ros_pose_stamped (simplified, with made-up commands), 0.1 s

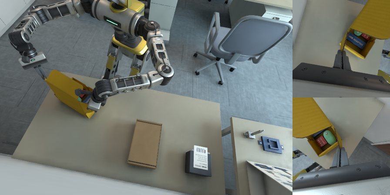R 544 -164 189, 23 38 -90, 90 -42 6, 2. L 551 162 188, 21 -40 -89, -93 -36 -6, 2. Base. Camera 727 512 916, -45 -16 -88, -49 87 9
right_pose: {position: {x: 0.5441, y: -0.1636, z: 0.1892}, orientation: {x: -0.818, y: -0.528, z: -0.205, w: 0.097}}
right_gripper: {position: 0.0019}
left_pose: {position: {x: 0.5507, y: 0.1615, z: 0.1876}, orientation: {x: 0.800, y: -0.554, z: 0.204, w: 0.106}}
left_gripper: {position: 0.0018}
base: {forward: 0.0000, left: 0.0000, turn_left: 0.000}

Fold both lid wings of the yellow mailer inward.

right_pose: {position: {x: 0.5352, y: -0.1587, z: 0.1881}, orientation: {x: -0.856, y: -0.460, z: -0.223, w: 0.081}}
right_gripper: {position: 0.0000}
left_pose: {position: {x: 0.5412, y: 0.1571, z: 0.1865}, orientation: {x: 0.839, y: -0.492, z: 0.214, w: 0.094}}
left_gripper: {position: 0.0000}
base: {forward: 0.0001, left: 0.0000, turn_left: 0.000}
